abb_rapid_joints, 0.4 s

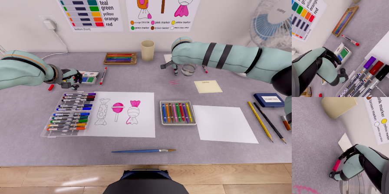R joints 109 52 -86 83 80 -84 84, 721 -166 12, 0 -26 -97, 100 1 0, 27, tips 13 12 104, 13 67 105, 5 37 62. L joints 99 95 -80 121 81 -66 74, 584 312 39, 0 8 -100, -100 7 1, 6, tips 15 -26 91, 15 -53 91, 5 -36 62. Torso joints 66. Base. Head 0 33. Camera 287 1 390, 55 0 -83, 0 -100 0
T_ROB_R: MoveAbsJ [109.0,51.7,-85.8,83.3,79.7,-83.6,84.0], vmax, fine, tool0;
T_ROB_R: g_MoveTo 26.9;
T_ROB_R: Set_thumb [12.5,12.3,104.4];
T_ROB_R: Set_index [12.9,66.5,105.1];
T_ROB_R: Set_middle [5.4,37.0,62.4];
T_ROB_L: MoveAbsJ [99.2,95.4,-79.9,120.6,81.2,-65.7,73.8], vmax, fine, tool0;
T_ROB_L: g_MoveTo 5.9;
T_ROB_L: Set_thumb [14.7,-26.2,90.6];
T_ROB_L: Set_index [14.9,-53.3,91.3];
T_ROB_L: Set_middle [4.8,-36.1,61.8];
Set_torso [65.6];
Set_base [0.0,0.0,0.0];
Set_head [-0.1,33.0];

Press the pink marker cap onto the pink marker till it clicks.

T_ROB_R: MoveAbsJ [108.9,51.7,-85.8,83.3,79.6,-83.4,84.0], vmax, fine, tool0;
T_ROB_R: g_MoveTo 7.2;
T_ROB_R: Set_thumb [12.4,18.4,104.4];
T_ROB_R: Set_index [12.8,61.6,105.1];
T_ROB_R: Set_middle [5.4,37.0,62.6];
T_ROB_L: MoveAbsJ [99.3,95.3,-79.9,120.4,81.3,-65.8,73.7], vmax, fine, tool0;
T_ROB_L: g_MoveTo 5.8;
T_ROB_L: Set_thumb [14.7,-26.4,90.6];
T_ROB_L: Set_index [14.3,-53.5,91.5];
T_ROB_L: Set_middle [4.7,-36.7,61.3];
Set_base [-0.1,0.0,0.0];
